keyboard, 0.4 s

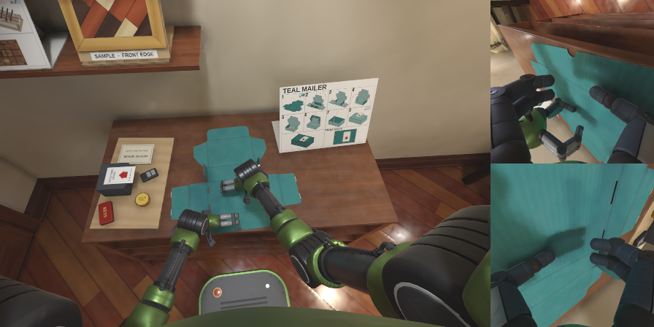R -61 939 409, -57 82 10, -81 -55 -19, 46, tips 0 -31 128, 12 32 131, -12 31 131. L -54 924 276, 69 67 28, -72 69 12, 47, tips 0 32 129, 12 -31 131, -12 -32 131. Base. Camera 960, 0 87 50, 100 0 0

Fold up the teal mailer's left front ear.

R> z17 thumb 0 1 1 L> a22 r35 s1 k4 q1 j2 x1
